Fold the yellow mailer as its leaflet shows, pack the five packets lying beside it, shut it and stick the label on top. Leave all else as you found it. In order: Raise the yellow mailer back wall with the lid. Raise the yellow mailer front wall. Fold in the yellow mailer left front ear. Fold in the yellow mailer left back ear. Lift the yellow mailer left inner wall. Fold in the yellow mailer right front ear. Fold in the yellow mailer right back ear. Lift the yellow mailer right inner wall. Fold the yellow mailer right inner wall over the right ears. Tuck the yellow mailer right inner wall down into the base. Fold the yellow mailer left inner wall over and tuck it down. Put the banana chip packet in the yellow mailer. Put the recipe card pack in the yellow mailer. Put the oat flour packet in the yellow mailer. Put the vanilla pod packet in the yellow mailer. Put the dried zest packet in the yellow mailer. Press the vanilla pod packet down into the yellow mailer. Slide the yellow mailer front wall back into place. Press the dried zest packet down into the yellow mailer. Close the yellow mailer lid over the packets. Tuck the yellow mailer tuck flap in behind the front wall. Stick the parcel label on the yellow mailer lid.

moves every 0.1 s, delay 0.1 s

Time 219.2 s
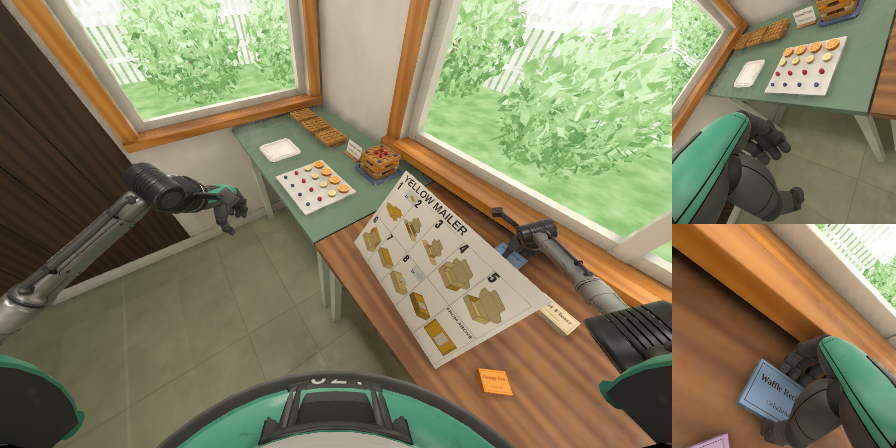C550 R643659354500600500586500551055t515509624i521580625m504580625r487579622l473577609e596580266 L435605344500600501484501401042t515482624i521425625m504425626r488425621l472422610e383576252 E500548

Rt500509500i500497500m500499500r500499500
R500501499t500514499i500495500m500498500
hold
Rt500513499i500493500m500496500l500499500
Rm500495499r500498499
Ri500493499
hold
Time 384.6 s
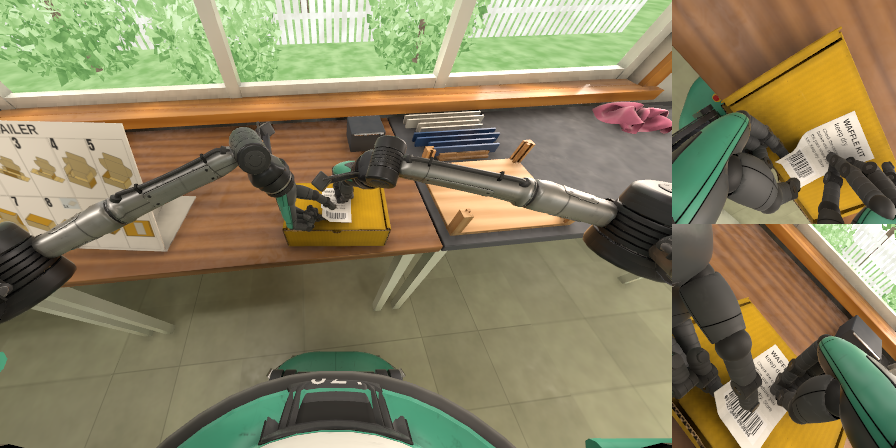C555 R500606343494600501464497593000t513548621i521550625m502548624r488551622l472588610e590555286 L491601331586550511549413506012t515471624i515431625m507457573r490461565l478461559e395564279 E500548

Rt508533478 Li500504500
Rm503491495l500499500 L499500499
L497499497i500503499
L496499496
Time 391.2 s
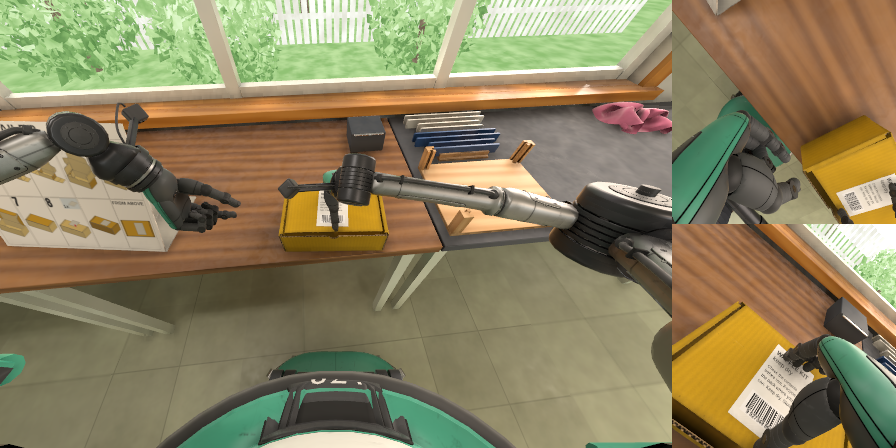C555 R493606337494600503486496599096t515491624i521602625m504603625r487603621l472602603e583559289 L444588323586550511549413506010t515471624i515436626m507456574r490460566l479461559e369540247 E500548

hold
R502497498t501496499i500504499m501497502r500504500l500503499 L498498500t500505500i500495500
R505483498m501498501 L494495500t500510500i500489500
R514472500498499500500t500497499m500502500 L492491500t500515500i499484500
R530471500499496500500m499506499 L491490500t500517500i499483500
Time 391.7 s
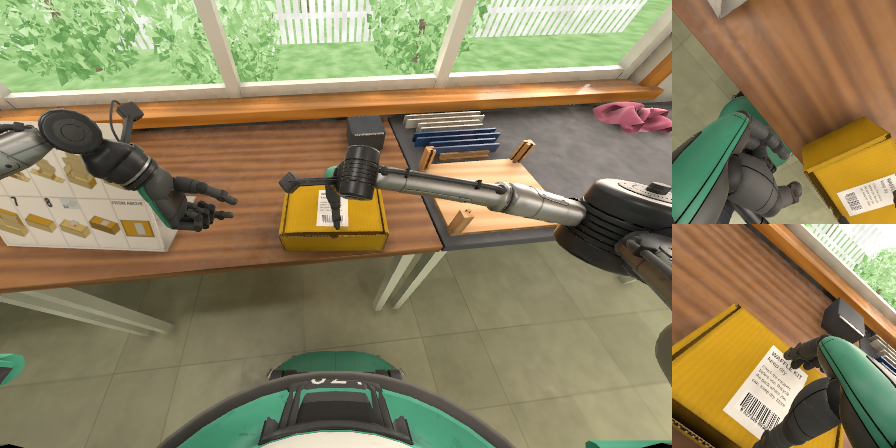C555 R494603337494600502486497599096t515489623i521604625m505600627r487607621l472604602e584557289 L443587322586550511549413507017t515475624i515431626m507456574r490460566l479461559e369540247 E500548

R544474501500494500500m499506499e540480480 L491490500t500518500i500483500
R549476500499493500500e543479474 L492490500t500518500i500483500
R549477500499493500500m500502499e540480470 L492491500t500518500i500483499
R549478501499493500500 L491491500t500515499i500486498
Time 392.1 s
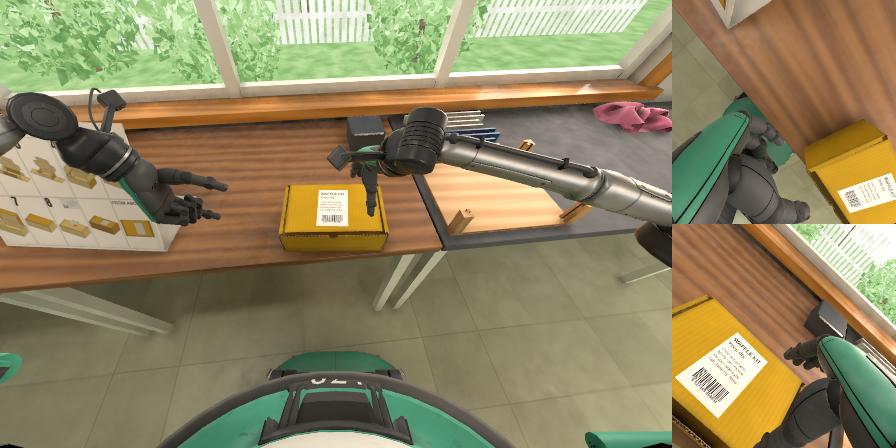C555 R513590337494600501477498597096t515488623i521604625m504606626r487607621l472605602e599549281 L438583323586550511550413506054t515500625i515405626m507456574r490460566l479461559e368537245 E500548

R549477501500493500500 L490490500
R549477500500493500500 L491490499
R539482500499495500500 L493493499
R520491500 L496497500t500501500
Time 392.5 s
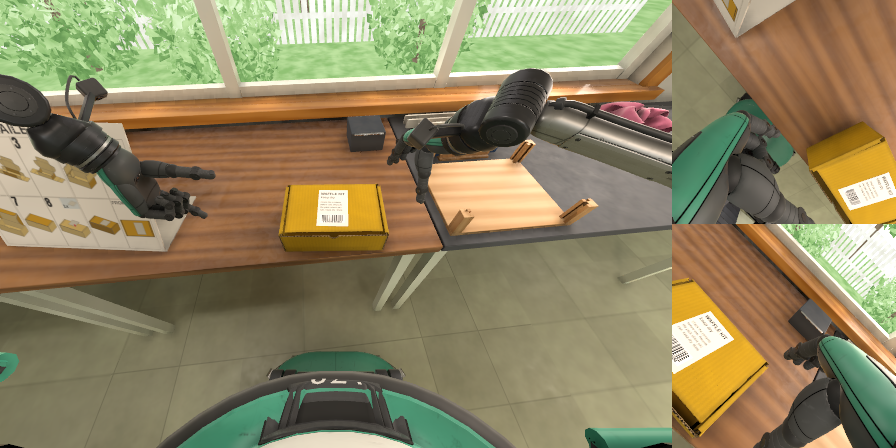C555 R534581337494600500467498594096t515488623i521604625m504607625r487607621l472605602e613542265 L434579323586550511550413506071t515511623i515395624m507456574r490460566l479461559e368535243 E500548

hold
R500500501500500499500
L500500500
hold
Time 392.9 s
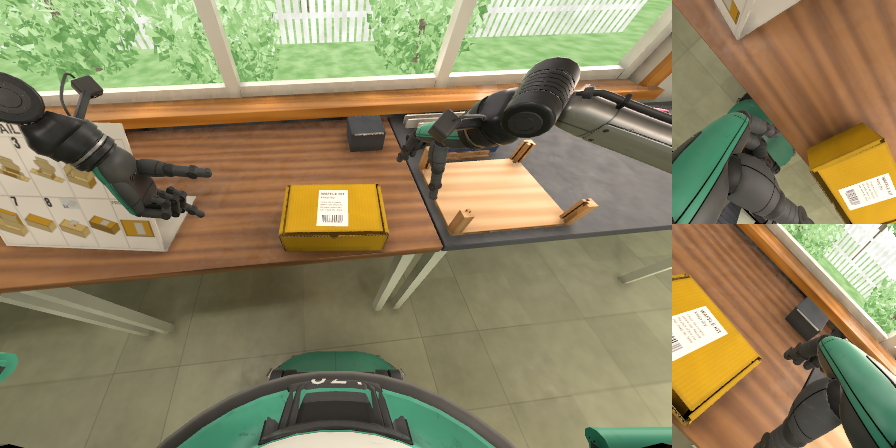C555 R537580337495600500466498594096t515488623i521604625m504607625r487607621l472605602e616540261 L434578323586550511550413506072t515512623i515395624m507456574r490460566l479461559e368535242 E500548

hold
hold
hold
R499500500
hold
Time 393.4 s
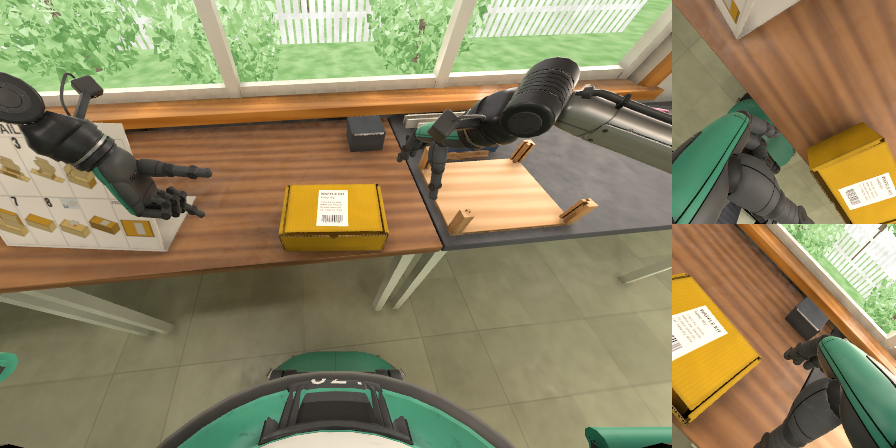C555 R537580337495600500466498594096t515488623i521604625m504607625r487607621l472605602e615540262 L434578323586550511550413506072t515512623i515395624m507456574r490460566l479461559e368535242 E500548

hold
hold
hold
hold
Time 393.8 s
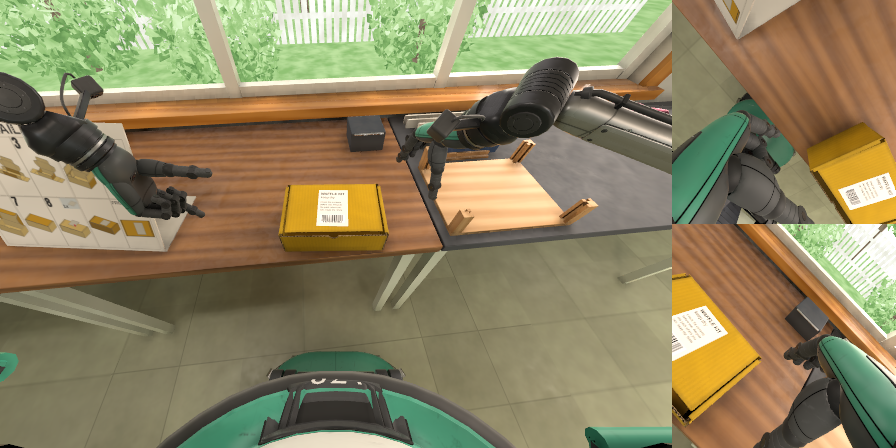C555 R537580337495600500466498594096t515488623i521604625m504607625r487607621l472605602e615540262 L434578323586550511550413506072t515512623i515395624m507456574r490460566l479461559e368535242 E500548

hold
hold
hold
hold
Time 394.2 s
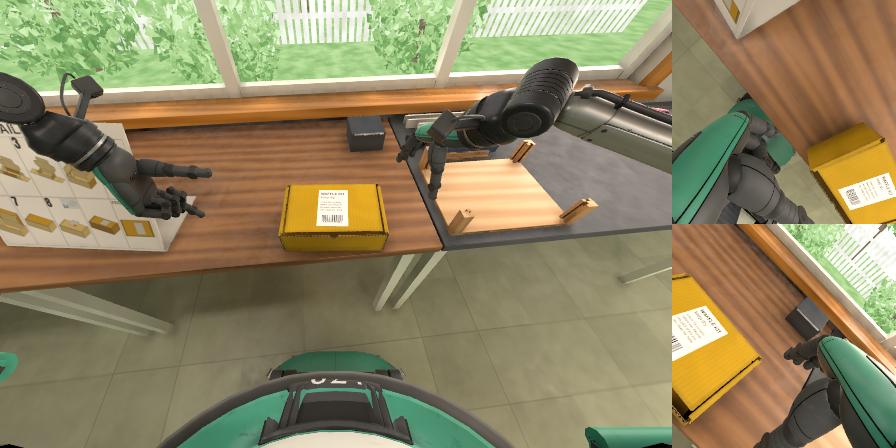C555 R537580337495600500466498594096t515488623i521604625m504607625r487607621l472605602e615540262 L434578323586550511550413506072t515512623i515395624m507456574r490460566l479461559e368535242 E500548

hold
hold
hold
hold
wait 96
done
